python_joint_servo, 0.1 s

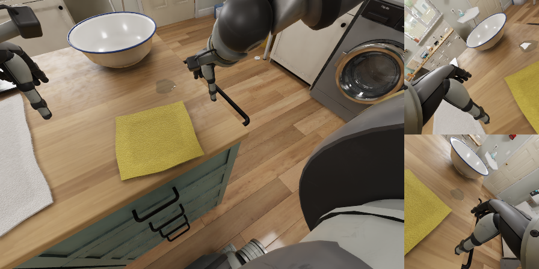R joints -11 127 25 138 -125 55 -83, 552 -231 961, 0 -1 -100, 99 -12 0, 78, tips 13 -6 105, 18 85 106, 3 84 105, -10 85 102, -23 82 89. L joints 114 39 -74 125 61 -98 80, 593 71 1042, 0 0 -100, -100 0 0, 81, tips 13 10 103, 18 -89 104, 3 -90 105, -11 -90 102, -24 -88 86. Torso joints 167. Camera 254 -38 1250, 49 -30 -82, -52 -85 0
right.servo_j([-0.190, 2.209, 0.435, 2.414, -2.188, 0.954, -1.446])
right.gripper.move(0.078)
right.move_thumb(0.013, -0.006, 0.105)
right.move_index(0.018, 0.085, 0.106)
right.move_middle(0.003, 0.084, 0.105)
right.move_ring(-0.010, 0.085, 0.102)
right.move_little(-0.023, 0.082, 0.089)
left.servo_j([1.986, 0.675, -1.297, 2.175, 1.065, -1.717, 1.392])
left.gripper.move(0.081)
left.move_thumb(0.013, 0.010, 0.103)
left.move_index(0.018, -0.089, 0.104)
left.move_middle(0.003, -0.090, 0.105)
left.move_ring(-0.011, -0.090, 0.102)
left.move_little(-0.024, -0.088, 0.086)
torso.move(0.167)

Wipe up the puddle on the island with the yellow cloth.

right.servo_j([-0.396, 2.355, 0.613, 2.361, -2.204, 1.021, -1.277])
right.move_thumb(0.013, -0.006, 0.104)
right.move_index(0.018, 0.084, 0.105)
right.move_middle(0.003, 0.085, 0.105)
right.move_ring(-0.011, 0.085, 0.102)
right.move_little(-0.024, 0.084, 0.087)
left.servo_j([1.983, 0.672, -1.295, 2.174, 1.064, -1.720, 1.392])
